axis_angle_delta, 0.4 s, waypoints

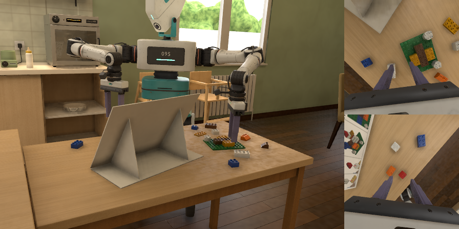R 470 -211 118, 0 0 -100, -50 -87 0, 62. L 547 325 70, -1 0 -100, -100 -3 1, 56. Base. Camera 1777 81 482, -97 -2 -26, -3 100 4

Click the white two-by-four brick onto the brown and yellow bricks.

right position: 0.0 0.0 0.0
left position: 4.9 4.1 -1.1; rotation: 0.05 -0.10 -0.99 6.5
base: 0.0 0.0 0.0
